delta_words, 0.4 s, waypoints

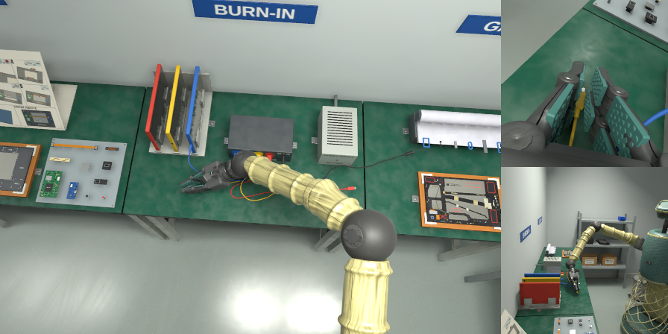R -207 1262 387, -83 54 -15, -19 0 98, 11. Base. Camera 1306, 0 94 34, 100 0 0

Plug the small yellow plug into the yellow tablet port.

R left 4 up 116 away 5 tipaway 17 cw 17 tipright 12 close 5 B500500500
